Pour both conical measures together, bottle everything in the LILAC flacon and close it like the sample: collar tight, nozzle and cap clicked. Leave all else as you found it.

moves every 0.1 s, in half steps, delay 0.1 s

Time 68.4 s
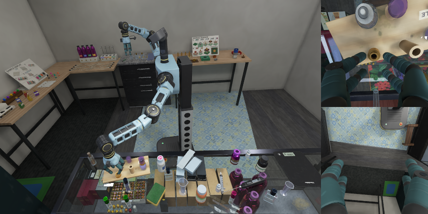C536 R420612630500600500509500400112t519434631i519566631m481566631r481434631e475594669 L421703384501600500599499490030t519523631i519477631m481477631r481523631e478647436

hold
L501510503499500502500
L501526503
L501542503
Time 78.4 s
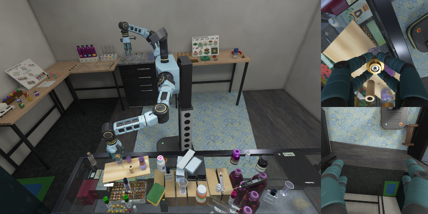C536 R420612631500600500509500400112t519434631i519566631m481566631r481434631e475594669 L419702406499600500561501579005t520511629i519490630m481490630r481513630e492644432

L503500499500552500500
L503502499500526500500
hold
hold
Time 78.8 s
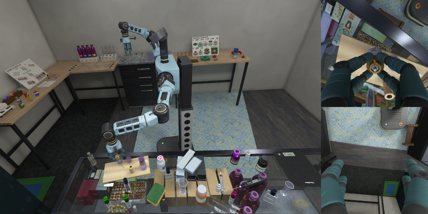C536 R420612630500600500509500400112t519434631i519566631m481566631r481434631e475594669 L419702406499600500587501550005t520511629i519490630m481490630r481513630e492644432

hold
hold
hold
hold
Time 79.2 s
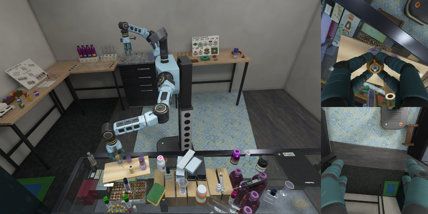C536 R420612630500600500509500400112t519434631i519566631m481566631r481434631e475594669 L420702406500600500587500549005t520511629i519490630m481490630r481513630e492644432

Lt499493497i500515493m500514493r500485493
Lt499503500i500501498m500500498r500497498
Lt499510502i500490501m500490501r500507501
Lt499510502i500488501m500488502r500509501
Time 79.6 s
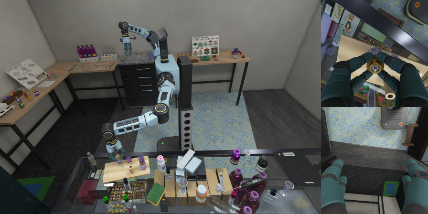C536 R420612630500600500509500400112t519434631i519566631m481566631r481434631e475594669 L419702406499600500587500549007t520512629i519489630m481489629r481514630e492644432

Lt499510502i500487501m500488502r500509501
Lt499505501i500493501m500493501
Lt500501500i500498500m500498500r500502500
L503496503500498500500t500499500i500501500
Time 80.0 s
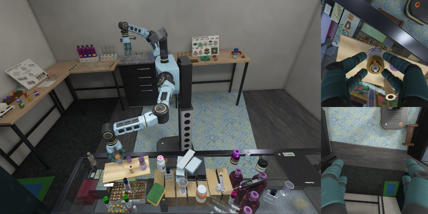C536 R420612630500600500509500400112t519434631i519566631m481566631r481434631e475594669 L419702406500600500587500549030t518523631i519477631m481477631r481523631e492644432

L503496503500480500500m500501500r500499500
L503496503500454500500
L504496501500420500500
L504496501500392500500
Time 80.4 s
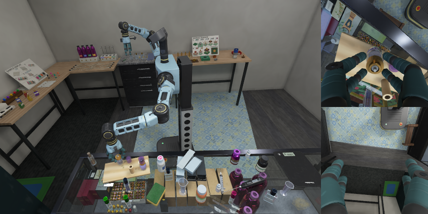C536 R420612630500600500509500400112t519434631i519566631m481566631r481434631e475594669 L420702406500600500581500559029t518522631i519478631m481478631r481523631e492644432

L504496501500374500500
L504496501500368500500
L504496501500366500500
L501496503499366502500
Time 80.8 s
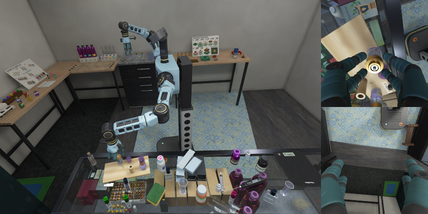C536 R420612630500600500509500400112t519434631i519566631m481566631r481434631e475594669 L420702406500600500523500597029t518522631i519478631m481478631r481522631e492643432

L501498503499366502500
L501498503500366500500
L502498501500366500500
L502498501500368500500
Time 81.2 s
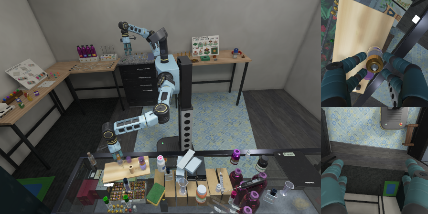C536 R420612630500600500509500400112t519434631i519566631m481566631r481434631e475594669 L420701406500600500444500583029t518522631i519478631m481478631r481522631e493643431

L502498501500368500500
L503498503500366500500
L503498503500366500500
L503500503500366500500
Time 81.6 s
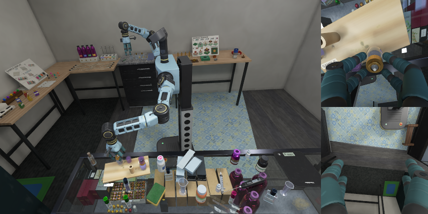C536 R420612630500600500509500400112t519434631i519566631m481566631r481434631e475594669 L420701406500600500401500516029t518522631i519478631m481478631r481522631e492644432

L502500501500366500500
L502498501500366500500
L502498501500366500500
L502498501499366502500
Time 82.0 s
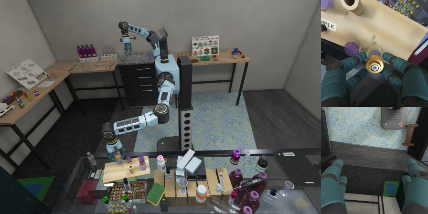C536 R420612630500600500509500400112t519434631i519566631m481566631r481434631e475594669 L420701406500600500421500439029t518522631i519478631m481478631r481522631e492644432

L501498503499366502500
L501498503500366500500
L503498503502366501500
L502498501502366501500
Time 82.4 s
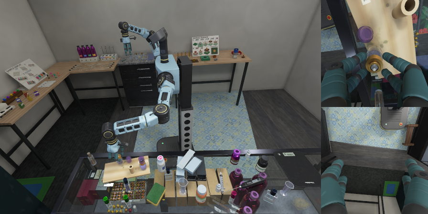C536 R420612630500600500509500400112t519434631i519566631m481566631r481434631e475594669 L420701406500600500491500400029t518522631i519478631m481478631r481522631e492644432

L502498501500366500500
L502498501500366500500
L504500501500366500500e498494499
L504500501502370501500
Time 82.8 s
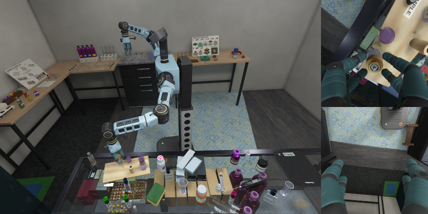C536 R420612630500600500509500400112t519434631i519566631m481566631r481434631e475594669 L420701406500600500567500426029t518522631i519478631m481478631r481522631e492645432

L502498501500388500500
L502498501500412500500
L501498503500446500500
L501498503499474502500
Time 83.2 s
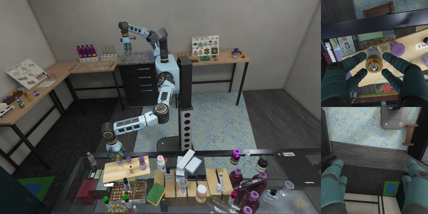C536 R420612630500600500509500400112t519434631i519566631m481566631r481434631e475594670 L420701406500600500599500487029t518522631i519478631m481478631r481522631e492644432

hold
L504498501
hold
hold
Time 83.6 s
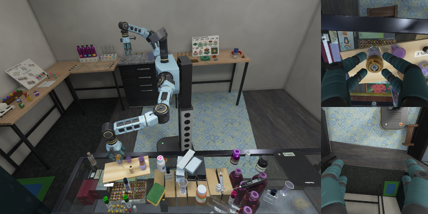C536 R420612630500600500509500400112t519434631i519566631m481566631r481434631e475594670 L420701406499600500600501499029t518522631i519478631m481478631r481522631e493644432

hold
Lt500494500i500505500m500505500r500495500
hold
Lt500494500i500505500m500505500
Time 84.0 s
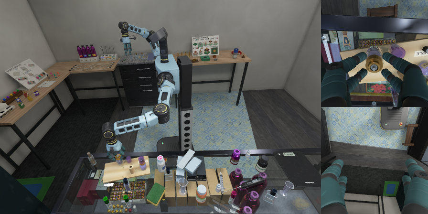C536 R420612630500600500509500400112t519434631i519566631m481566631r481434631e475594670 L420701406499600500600501499026t518521631i519479631m481479631r481521631e493644432

Lt500494500i500505500m500505500r500495500
Lt500494500i500505500m500505500
Lt500499500i500505500m500505500r500496500
Li500499500m500499500r500495500
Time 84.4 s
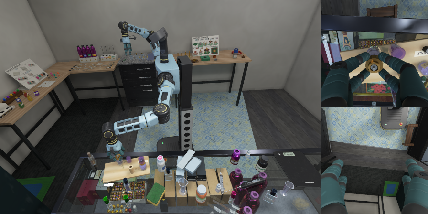C536 R420612630500600500509500400112t519434631i519566631m481566631r481434631e475593670 L420701406499600500600501499014t518514632i519484631m481484631r481516631e493644432

Lt500495498i500505498m500505498r500496499
Lt500488495i500514494m500514494r500488494
Lt500486494i500519492m500519492r500484492
L502498501500504500500t500488495r500485493
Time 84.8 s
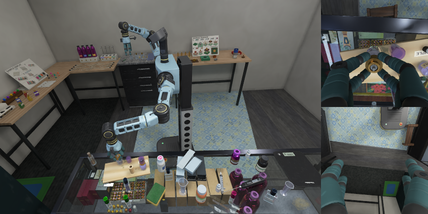C536 R420612630500600500509500400112t519434631i519566631m481566631r481434631e475594670 L420701406499600500600501499011t519512631i519485631m481485631r481513631e493644432

L501502503500522500500
L501508503500548500500t499490496
L501510503500582500500
L504510501500610500500t499489496i500517493m500516493r500485494
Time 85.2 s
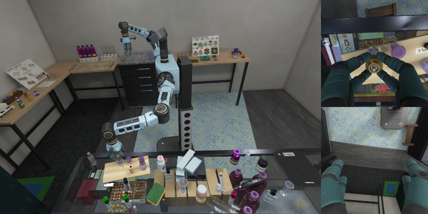C536 R420612630500600500509500400112t519434631i519566631m481566631r481434631e475593670 L420702406499600500599501486008t519511630i519487631m481487630r481512630e493644432

L502510501500628500500t499487495i500519491m500519491r500482492
L503510499499634497500t499486494i500521490m500521490r500480491
L503510499499636497500t499486493i500522489m500522489r500480490
L502510501498636499500
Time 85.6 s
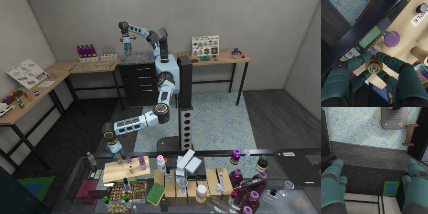C536 R420612631500600500509500400112t519434631i519566631m481566631r481434631e475593669 L420702406499600500566501425006t520510630i519487630m481488630r481511630e492644432

L502510501500636500500
L504508500500634500500
L504508500498634499500
L503508499498636499500
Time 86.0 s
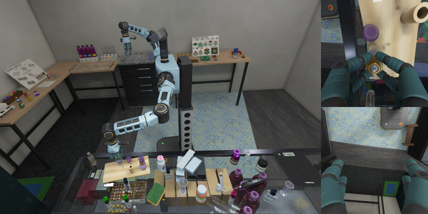C536 R420612631500600500509500400112t519434631i519566631m481566631r481434631e475593669 L420702406499600500489500401005t520509629i519488630m481489630r481511630e492644432

L503508499498636499500
L503508499498636499500
L503508499498634499500
L503508499498636499500
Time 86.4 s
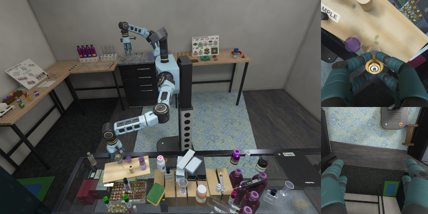C536 R420612631500600500509500400112t519434631i519566631m481566631r481434631e475593669 L420702406499600500420499440005t520509629i519488630m481489630r481511630e492644432

L503508499500636500500
L503508499500636500500
L503508499498634499500
L503508499498634499500
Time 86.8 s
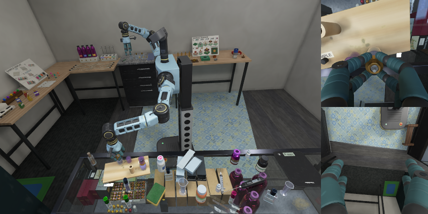C536 R420612631500600500509500400112t519434631i519566631m481566631r481434631e475593669 L420703407499600500402499518005t520509629i519488630m481489630r481511630e492644432

L503508497498636499500
L503508497500636500500
L503508499500636500500
L503508499500634500500
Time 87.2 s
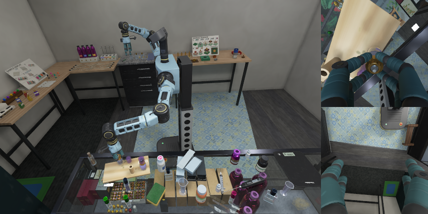C536 R420612631500600500509500400112t519434631i519566631m481566631r481434631e475593669 L420703407499600500447500585005t520509629i519488630m481489630r481511630e492644432

L503508499500636500500
L503508499500636500500
L503506499498636499500
L503504499498632499500
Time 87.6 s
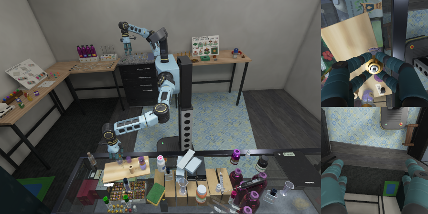C536 R420612631500600500509500400112t519434631i519566631m481566631r481434631e475593669 L420703407499600500526500597005t520509629i519488630m481489630r481511630e492643432

L503500499500612500500
L503498499500586500500
L501498498500552500500
hold
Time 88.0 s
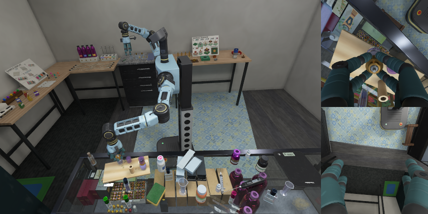C536 R420612630500600500509500400112t519434631i519566631m481566631r481434631e475593669 L420703406500600500582500557005t520509630i519488630m481489630r481511630e493643431

L502498501500508500500t498489495i500518492m500517492r500483492
Lt498491497i500515494m500514494r500487494
hold
hold
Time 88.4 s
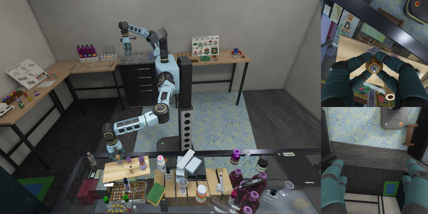C536 R420612630500600500509500400112t519434631i519566631m481566631r481434631e475593669 L420703406500600500588500548006t520510630i519487630m481488630r481511630e492643431

hold
hold
hold
hold
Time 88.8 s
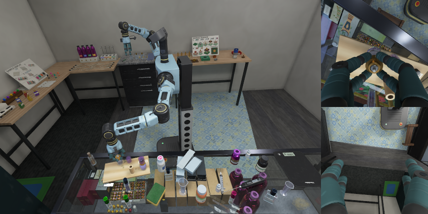C536 R420612630500600500509500400112t519434631i519566631m481566631r481434631e475593670 L420702406500600500588500548007t520510630i519487630m481488630r481511630e493643431

hold
hold
hold
hold
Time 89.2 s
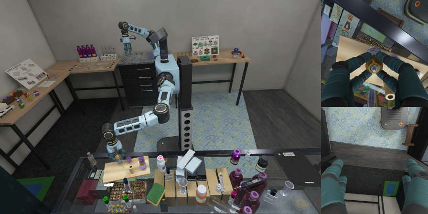C536 R420612630500600500509500400112t519434631i519566631m481566631r481434631e475593670 L420702406500600500588500548007t520510630i519487630m481488630r481511630e493643431

hold
hold
hold
hold
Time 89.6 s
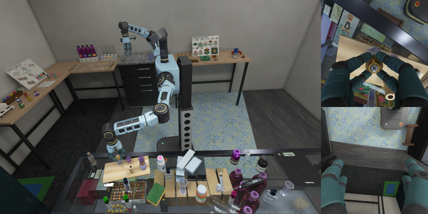C536 R420612630500600500509500400112t519434631i519566631m481566631r481434631e475593670 L420702406500600500588500548007t520510630i519487630m481488630r481511630e493643431

hold
hold
hold
hold
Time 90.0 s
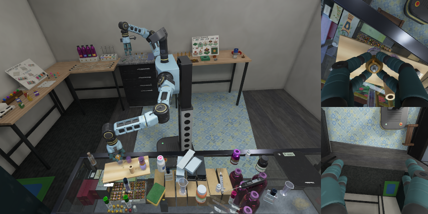C536 R420612630500600500509500400112t519434631i519566631m481566631r481434631e475593670 L420702406500600500588500548007t520510630i519487630m481488630r481511630e493643431

hold
hold
hold
hold
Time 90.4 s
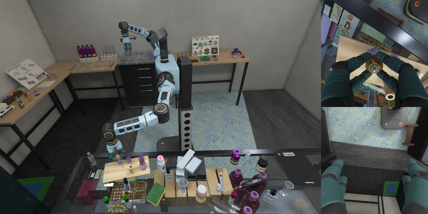C536 R420612630500600500509500400112t519434631i519566631m481566631r481434631e475593670 L420702406500600500588500548007t520510630i519487630m481488630r481511630e493643431

hold
hold
hold
hold
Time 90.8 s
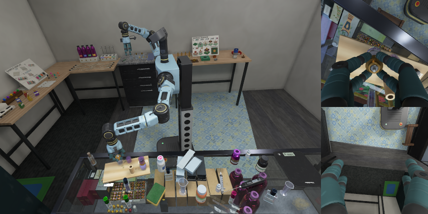C536 R420612630500600500509500400112t519434631i519566631m481566631r481434631e475593670 L420702406500600500588500548007t520510630i519487630m481488630r481511630e493643431

hold
Lt499489495
hold
hold
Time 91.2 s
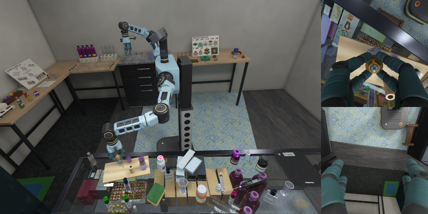C536 R420612630500600500509500400112t519434631i519566631m481566631r481434631e475593670 L420702406500600500588500548007t520510630i519487630m481488630r481511630e493643431

hold
hold
hold
hold
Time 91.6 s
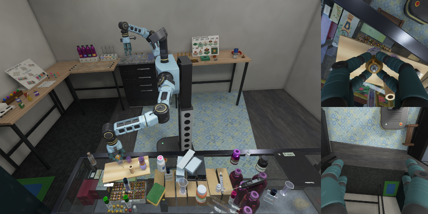C536 R420612630500600500509500400112t519434631i519566631m481566631r481434631e475593670 L420702406500600500588500548007t520510630i519487630m481488630r481511630e493643431

hold
hold
hold
hold
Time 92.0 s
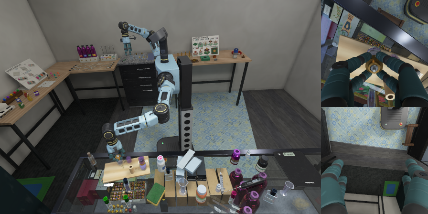C536 R420612630500600500509500400112t519434631i519566631m481566631r481434631e475593670 L420702406500600500588500548007t520510630i519487630m481488630r481511630e493643431

R501508487t500503500i500497500m500497500r500503500e490504498 L501480503
R499520470498502499500t500512500i500488500m500488500r500512500e481508499 L502462507500498500500
R495534447496504499500t500512500e469512496 L500446528500486500500
R494544429490508498500t500511500i500489500m500489500r500511500e459516495 L497442552500470500500
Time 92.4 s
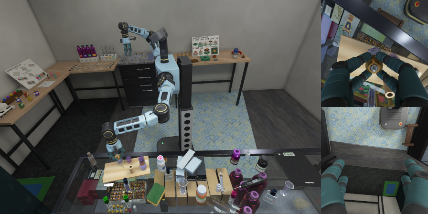C536 R420614628500600500509500400107t519439632i519562632m481562632r481438632e473594669 L420700406500600500588500548007t520510630i519487631m481488630r481511630e493643431

R491554415484514496500t500511499i500490499m500490499r500510499e458516492 L494448575502444501500t499488494i500518491m500517492r500485493
R491562404479520494500t500511500i500489500m500489500r500511500 L492458587504422500500t499487493i500520490m500519491r500483492
R490566399474526490500t500506500i500494500m500494500r500506500 L491468593504400500500t499485492i500523488m500521489r500481490
R490566395466530487500t500509500i500486500m500486500r500514500 L492474591504384500500t498487494i500522489r500480490
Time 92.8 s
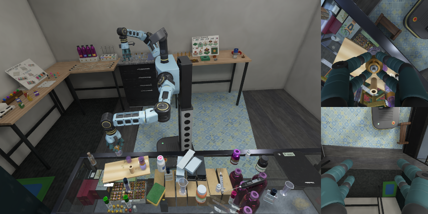C536 R418623613502600493501493400078t519454631i519548631m481548631r481452631e467596668 L419691417499600500570500571006t520509630i519487630m481488630r481511630e494640431

R488566394462536483500t500503500i500496500m500496500r500504500 L492480587504376500500
R488568394459538479500t500505500i500493500m500493500r500507500 L493484583505372498500
R488568394456542474500t500499500i500501500m500501500r500499500 L494486581505372498500
R490570395456544470500e465518491 L493486577505372498500
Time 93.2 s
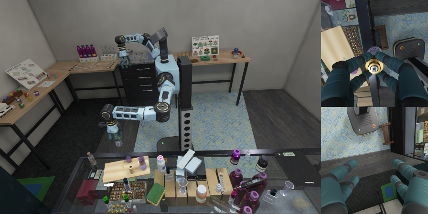C536 R415634594509596472480474406064t519460631i519540631m481540631r481460631e460598665 L417687433499600502505498600004t520509629i519488630m481488630r481511630e494641431

R490570395454544465500e464518488 L495488573506370496500
R490570395453544462500e460524486 L493488572506370496500
R488570394452544458500 L493490572506370496500
R487570396454542454500 L493490572506372496500
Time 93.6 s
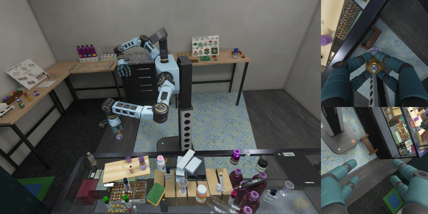C536 R414647574517582446450459423065t519459631i519540631m481540631r481460631e454601663 L415686446499600504432497574004t520509629i519488630m481488630r481511630e491643432

R487572396455538450500 L494492575507372494500e473516509
R487572396456534448500 L493492579507372494500e468518511
R486572393458530447500 L493492583506372491500e463518513
R488572394460526448500 L492490587506376491500e457524517
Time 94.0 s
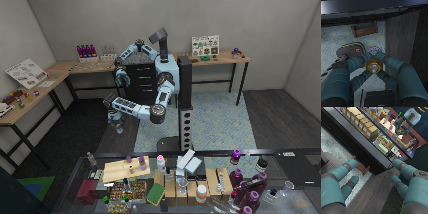C536 R411659554523558422423462449065t519459631i519541631m481541631r481460631e443610658 L414684459498600506400498504004t520509629i519488630m481488630r481511630e486646433

R489572392463522451500 L493492590506386491500
R490572393467518453500 L493492590505400493500
R491572391469514458500 L493492588504422495500
R491572391474512462500 L494492581504442495500e453508522
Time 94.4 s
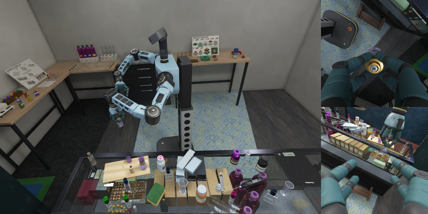C536 R409671534526532409408480466065t519459631i519541631m481541631r481460631e431628648 L412683474498600507421503438004t520509629i519488630m481488630r481511630e478650437

R491572391478508468500 L494494569503464497500e460502519
R493572392482506474500 L497496551503480499500
R498570392488506482500 L499498530
R505568394491506490500 L501498513
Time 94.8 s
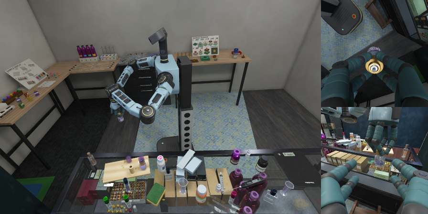C536 R407683515527514405404496472065t519459631i519541631m481541631r481460631e426648630 L410682487498600508441505419004t520509629i519488630m481488630r481511630e471651440

R512564404495504496500
R518558417
R518546438500502500500
R514532458
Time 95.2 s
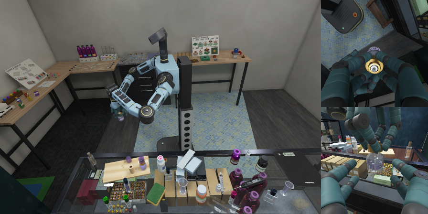C536 R408694497527508404404500473065t519459631i519541631m481541631r481460631e428659611 L410682488498600509442506419004t520509629i519488630m481488630r481511630e470651441

R509518478
hold
hold
hold
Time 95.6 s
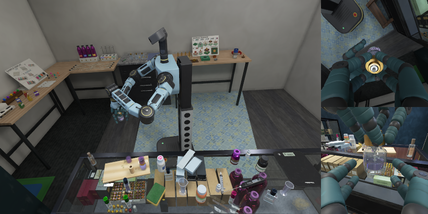C536 R410699491526509404404500474065t519459631i519541631m481541631r481460631e431662605 L410682488498600509442506419004t520509629i519488630m481488630r481511630e470651441

hold
hold
hold
R502496505
